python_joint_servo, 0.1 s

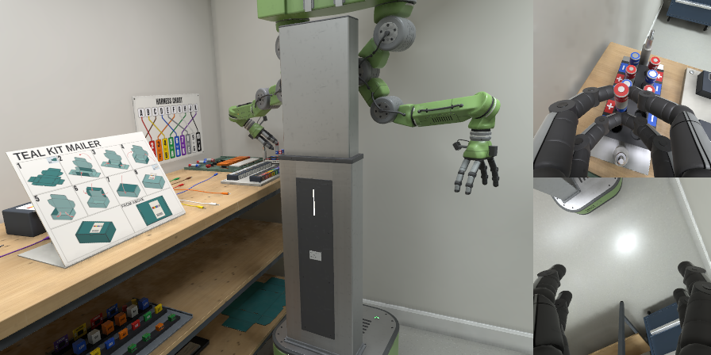R joints 98 -47 70 74 139 121 68, 40 -478 37, 0 0 -100, 89 -46 0, 126, tips 18 -74 147, 18 74 147, -18 74 147, -18 -74 147. L joints 67 8 59 16 100 -151 27, 350 482 97, 32 -67 -67, -90 -43 0, 11, tips 18 12 146, 18 -15 146, -18 -5 145, -18 4 146. Torso joints 813. Base. Camera -1335 -569 370, 82 54 -22, 54 -84 -5
right.servo_j([1.714, -0.814, 1.222, 1.295, 2.418, 2.108, 1.188])
right.gripper.move(0.126)
right.move_thumb(0.018, -0.074, 0.147)
right.move_index(0.018, 0.074, 0.147)
right.move_middle(-0.018, 0.074, 0.147)
right.move_ring(-0.018, -0.074, 0.147)
left.servo_j([1.173, 0.135, 1.036, 0.275, 1.745, -2.638, 0.471])
left.gripper.move(0.011)
left.move_thumb(0.018, 0.012, 0.146)
left.move_index(0.018, -0.015, 0.146)
left.move_middle(-0.018, -0.005, 0.145)
left.move_ring(-0.018, 0.004, 0.146)
torso.move(0.813)
base.move(0.000, 0.000, 0.000)

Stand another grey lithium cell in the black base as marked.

right.servo_j([1.714, -0.813, 1.221, 1.295, 2.419, 2.108, 1.188])
left.servo_j([1.173, 0.139, 1.006, 0.298, 1.723, -2.617, 0.449])
left.gripper.move(0.000)
left.move_thumb(0.018, -0.017, 0.128)
left.move_index(0.018, 0.027, 0.118)
left.move_middle(-0.018, 0.034, 0.114)
left.move_ring(-0.018, -0.036, 0.114)
